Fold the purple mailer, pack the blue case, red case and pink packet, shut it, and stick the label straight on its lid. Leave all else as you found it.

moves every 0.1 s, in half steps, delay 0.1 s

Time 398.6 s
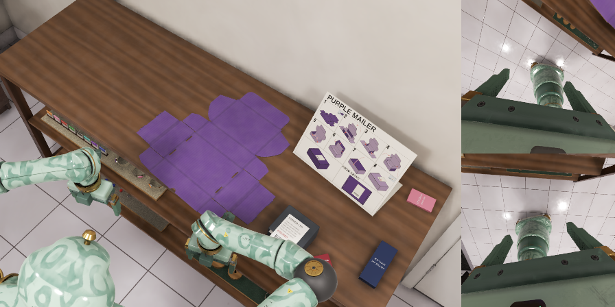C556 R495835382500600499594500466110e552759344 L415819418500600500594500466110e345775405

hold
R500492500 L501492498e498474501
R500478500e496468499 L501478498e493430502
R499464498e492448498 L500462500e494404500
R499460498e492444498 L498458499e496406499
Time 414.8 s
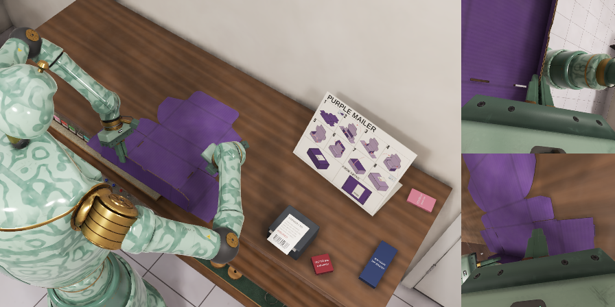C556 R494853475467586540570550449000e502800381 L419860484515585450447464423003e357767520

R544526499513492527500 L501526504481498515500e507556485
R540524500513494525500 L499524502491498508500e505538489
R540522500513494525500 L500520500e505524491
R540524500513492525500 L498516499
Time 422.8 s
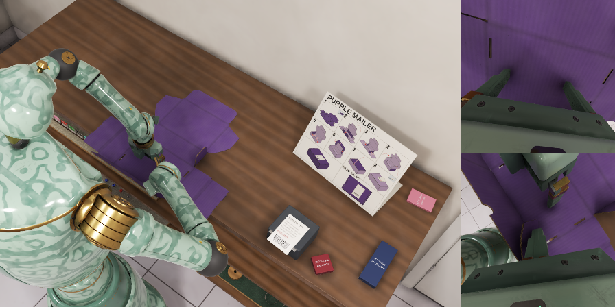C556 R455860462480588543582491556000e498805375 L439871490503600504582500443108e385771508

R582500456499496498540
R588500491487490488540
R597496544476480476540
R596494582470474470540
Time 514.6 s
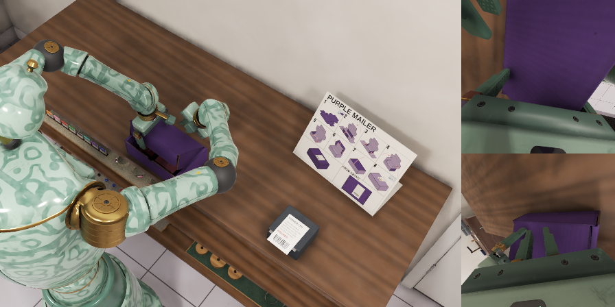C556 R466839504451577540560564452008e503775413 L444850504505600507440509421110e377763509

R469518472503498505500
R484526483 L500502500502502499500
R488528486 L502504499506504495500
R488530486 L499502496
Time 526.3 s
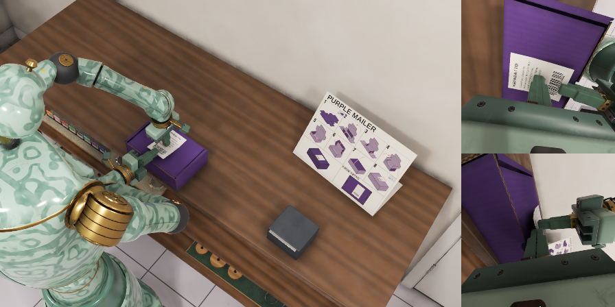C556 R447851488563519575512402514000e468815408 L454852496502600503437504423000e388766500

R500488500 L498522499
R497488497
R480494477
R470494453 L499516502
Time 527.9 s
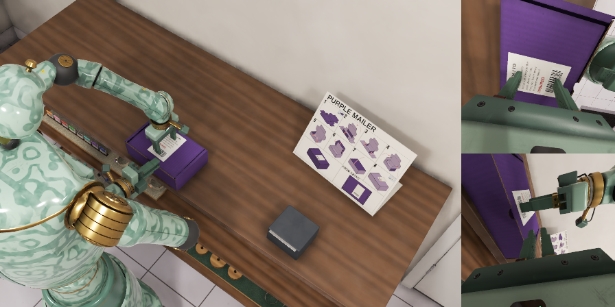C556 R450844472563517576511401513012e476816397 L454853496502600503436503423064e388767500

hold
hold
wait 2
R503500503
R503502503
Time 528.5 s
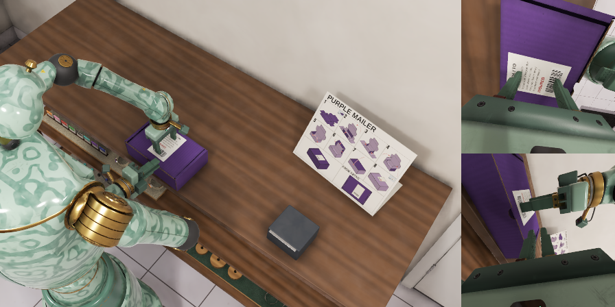C556 R450844472563517576511401513012e476816397 L454853496502600503436503423064e388767500

R503502503
hold
hold
R531486474500500500540 L501486498
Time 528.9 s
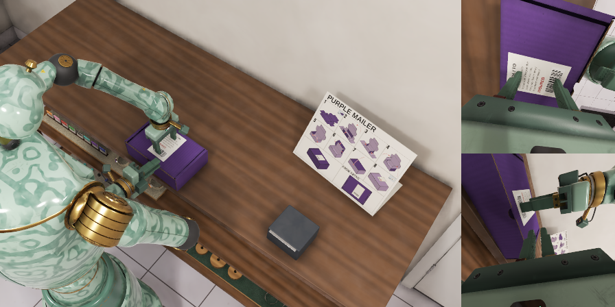C556 R450844473563517576511401513012e476816397 L454853496502600503436503423064e388767500

R563470446500500500540 L495454503501498498536e490460518
R576462429500500500540 L473440521499490496500e463444539
R569464433500500500540 L442448539496482493500
R541478460500500500531 L426456551494478492500
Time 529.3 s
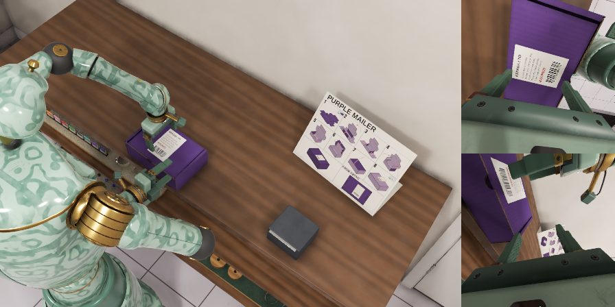C556 R464838460563518576511402514092e490809385 L448843499505600502442505419100e380758507

R516492488 L423456554492476491500
L425458552492476491500
R501498498 L426458551492476491500
L426456551494476492500
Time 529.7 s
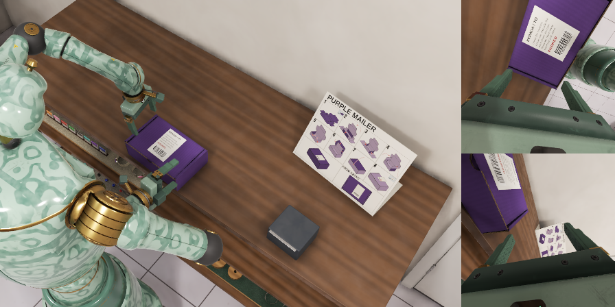C556 R466837458563518576511402514100e492807383 L433835510512599499457504410100e360752517

L431458548494478494500
L455474530495486496500
hold
L498500499
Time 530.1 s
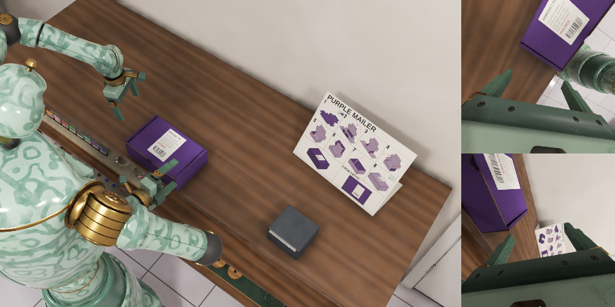C556 R466837458563518576511402514100e492807382 L423829517516599497467503406100e348748519

L500500500
hold
R498500499
R498500499 L498500499
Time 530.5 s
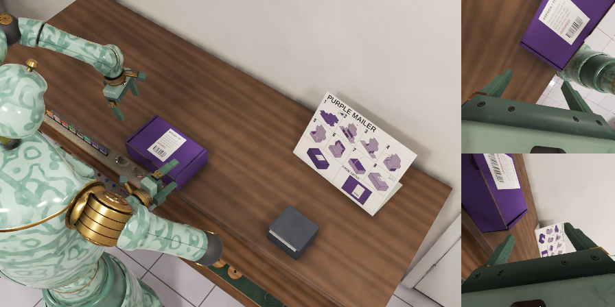C556 R466837458563518576511402514100e492807383 L423829517515599497466502406100e348749519

R497500497 L498500499
hold
R498500499
hold
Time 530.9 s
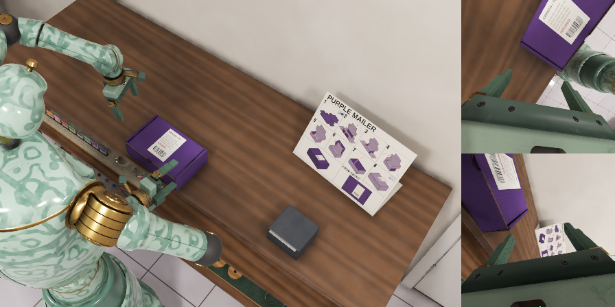C556 R465837458563518576511402514100e491808382 L423829517515599497466502406100e347749519

L500500500
hold
hold
hold
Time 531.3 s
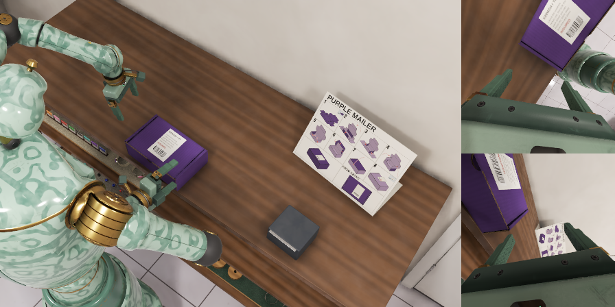C556 R465837458563518576511402514100e491808382 L423829517515599497466502406100e347749519

hold
hold
hold
hold
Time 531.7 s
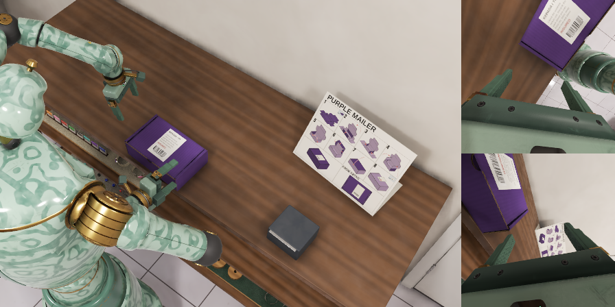C556 R465837458563518576511402514100e491808382 L423829517515599497466502406100e347749519

done
